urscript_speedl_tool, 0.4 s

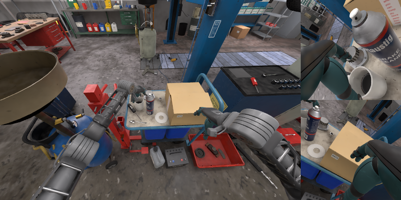R 237 433 214, -1 100 0, 0 0 100, 96, tips 15 -13 123, 24 106 124, 7 106 125, -10 40 66. L -87 585 518, -16 98 13, -65 -1 -76, 96, tips 15 11 123, 24 -103 125, 6 -105 125, -10 -40 66. Base. Head 0 50. Camera 1487, 0 77 64, 100 0 0

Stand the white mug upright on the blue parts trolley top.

speedl(in_tool([0.000, 0.000, 0.000, 0.00, 0.00, 0.00]), a=5) # right
rq_move(0) # right
set_thumb([0.000, 0.000, 0.000]) # right
set_index([0.000, 0.000, 0.000]) # right
set_middle([0.000, 0.000, 0.000]) # right
set_ring([0.000, 0.000, 0.000]) # right
speedl(in_tool([0.063, 0.178, -0.114, 0.01, 0.02, 0.00]), a=5) # left
rq_move(0) # left
set_thumb([0.000, 0.000, 0.000]) # left
set_index([0.000, 0.000, 0.000]) # left
set_middle([0.000, 0.000, 0.000]) # left
set_ring([0.000, 0.000, 0.000]) # left
set_base([0.000, 0.000, 0.000])
set_head([0.00, 0.00])
